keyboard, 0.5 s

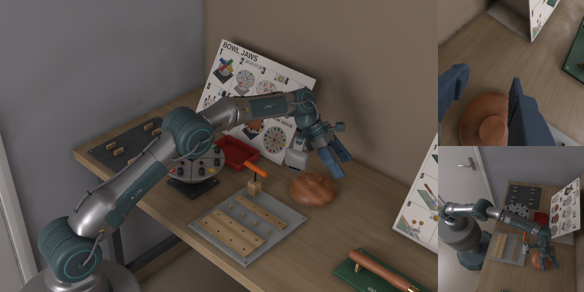R 346 1104 1384, 51 82 -28, -45 -3 -89, 66. Base. Camera 1202, 0 59 81, 100 1 0

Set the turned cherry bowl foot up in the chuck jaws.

> d2 f40 w1
